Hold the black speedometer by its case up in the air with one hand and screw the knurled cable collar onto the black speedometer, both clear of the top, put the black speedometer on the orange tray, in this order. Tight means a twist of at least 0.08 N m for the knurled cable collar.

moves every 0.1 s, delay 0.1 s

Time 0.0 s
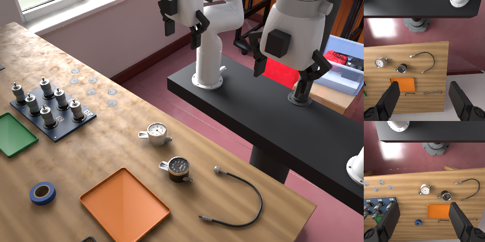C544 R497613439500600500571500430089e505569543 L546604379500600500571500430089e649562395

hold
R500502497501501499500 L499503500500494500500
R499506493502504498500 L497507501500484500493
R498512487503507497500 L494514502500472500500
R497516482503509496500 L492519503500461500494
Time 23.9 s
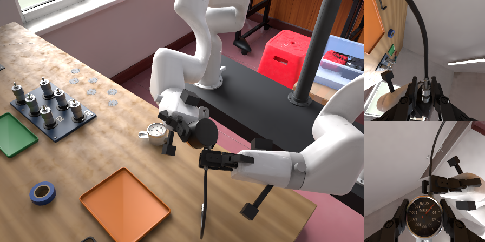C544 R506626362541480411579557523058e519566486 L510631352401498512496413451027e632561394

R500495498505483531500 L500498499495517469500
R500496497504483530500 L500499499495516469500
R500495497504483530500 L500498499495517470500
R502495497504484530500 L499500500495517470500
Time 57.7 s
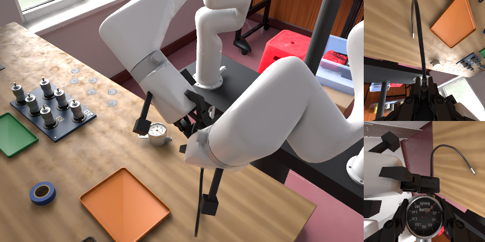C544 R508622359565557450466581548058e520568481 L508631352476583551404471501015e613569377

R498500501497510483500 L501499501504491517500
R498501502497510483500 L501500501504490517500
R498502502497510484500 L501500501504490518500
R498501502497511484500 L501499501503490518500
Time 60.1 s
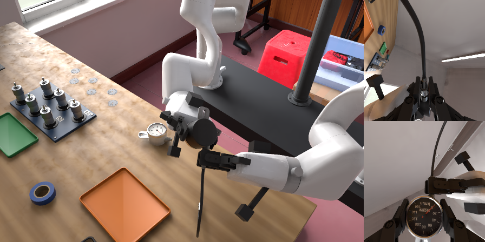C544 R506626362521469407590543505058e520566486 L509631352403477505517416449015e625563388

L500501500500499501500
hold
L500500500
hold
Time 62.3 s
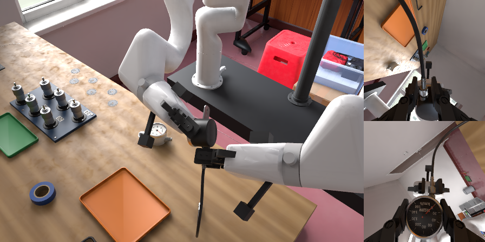C544 R507623361562506422539584537058e518566486 L509630352417540538447423465027e631561393

R503497497507484530500 L500501501494517470500
R504496497506484530500 L500501501494517469500
R504496498506484529500 L500501501494517470500
R505497498506483529500 L499501501494518470500
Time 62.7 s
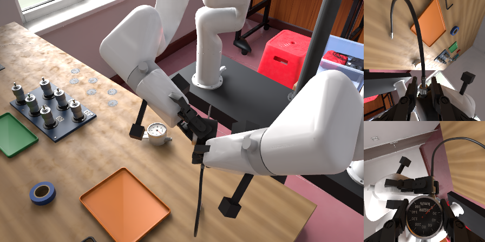C544 R508622360568541439490588547058e519567485 L509630352452572549414451487027e624563386

R505498498506484528500 L500502501494517471500
R504498498505488521500 L500502500496513477500
R502499499503493513500 L501501501498508485500
R500500500501497506500 L501501500499504493500
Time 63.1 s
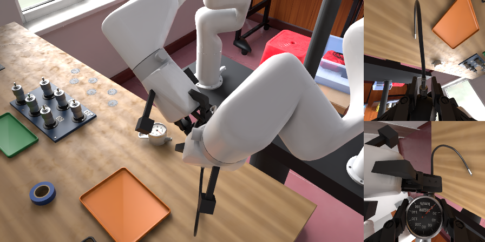C544 R509621359560567456452574547058e521569481 L508630351490586550402484508027e608572374

hold
hold
hold
L500500502501502500500
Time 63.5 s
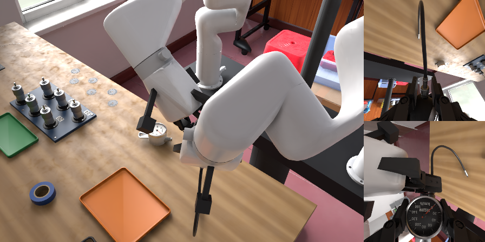C544 R509621359558569457449572546058e521569480 L509630351494587550401488510027e604574372

L499500503502504499473
hold
hold
hold
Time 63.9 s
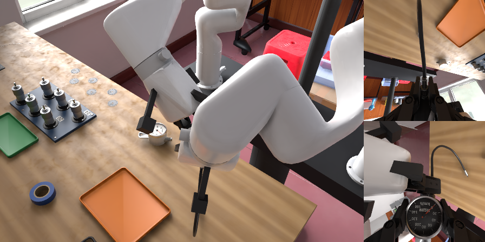C544 R509621359558569457449572547058e521569480 L508630352497586551402488513015e603576371

R500499500500500498500 L500500500500500502500
R499500500498504492500 L500500500502496507500
R498500500497508486500 L500500500503492513500
R498500502496510483500 L500500501504490517500
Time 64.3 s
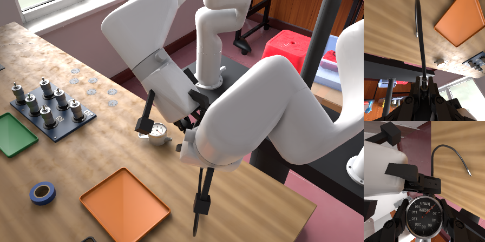C544 R509621359562564454456576547058e521569480 L508631352489584553402482509015e605574372

R498500502496511484500 L500499501504490518500
R498501502496511484500 L501499500504489518500
R497502501497511483500 L501499500504489517500
R497502502497511482500 L501499500503489517500
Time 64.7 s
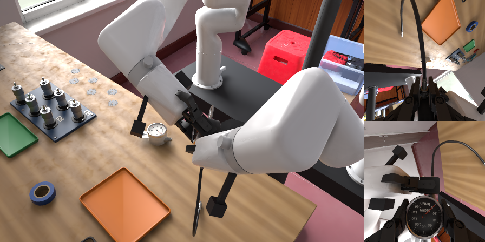C544 R508621359568545442483586547058e519567484 L508631352461575553410458494015e617567379

R497503502496511483500 L501499500503490517500
R498502502496511483500 L501499500504490518500
R497502502496511483500 L501499500504489518500
R497503502496510483500 L501500500504489518500
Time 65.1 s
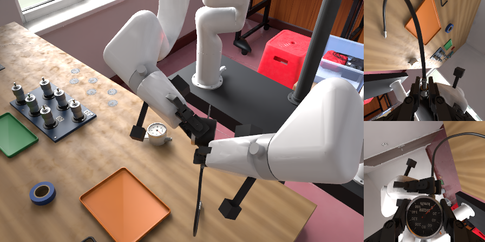C544 R507622360567523429516589543058e518566487 L508631352434558548427436477015e626563388

R498503502496511483500 L501500500504489518500
R498503501496511483500e503499502 L501500500504489518500
R498502502496511482500 L501499501504490518500
R498502502496511482500 L500500500504490518500
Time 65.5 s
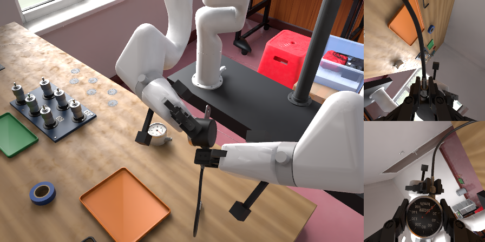C544 R507623361560505420540584536058e518566487 L509631352417539540447423466015e630562391

R498503502496511482500 L500500501504490518500
R500502502496510483500 L501500501504489518500
R499502501496510483500 L501500500504490518500
R499502502496511482500 L500500501504490518500
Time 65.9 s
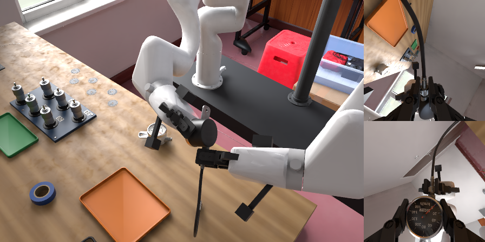C544 R506625362547488412564573524058e518566488 L509631352405515528473415455015e631561393

R500502501496511482500 L500500500504490518500
R501503501496509484500 L500501501504491517500
R502502500497508487500 L500501500503492515500
R501501501497506489500 L500500501502493512500
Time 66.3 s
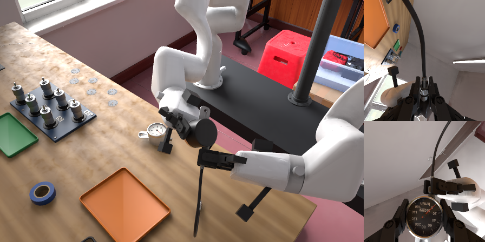C544 R506626362530475408582556511058e520566487 L509631352402491515500414449015e629562391

R501500501498505491500 L500500501502495509500
R501501500498504493500 L500500500502496507500
R501500500498503495500 L500500500501497505500
R501500500499502496500 L500500500500498504500
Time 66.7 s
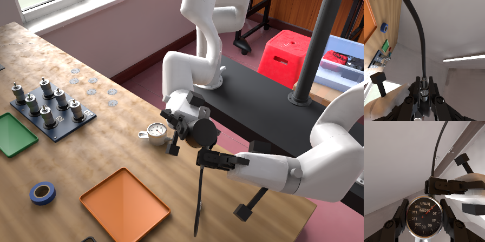C544 R506626363520470407589546503058e521566487 L509631352403479508514416447015e626563388

hold
R500499500500500499500 L500500500500499501500
hold
hold
